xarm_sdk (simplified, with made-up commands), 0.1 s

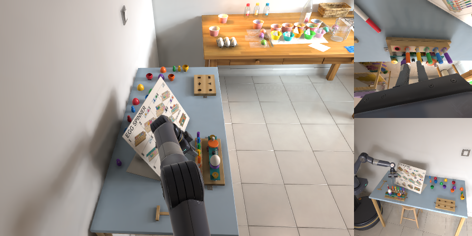R 651 51 133, 15 -52 -84, 93 37 -6, 22. Base. Camera 16 47 957, 71 7 -70, 6 -100 -5
arm.set_servo_cartesian([650.8, 51.2, 133.0, -175.6, 32.3, 113.9])
arm.set_gripper_position(168)
base.move(0.0, 0.0, 0.0)

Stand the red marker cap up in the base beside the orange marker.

arm.set_servo_cartesian([598.4, 61.9, 129.5, -175.3, 17.5, 117.5])
arm.set_gripper_position(191)
base.move(0.0, 0.1, 0.0)
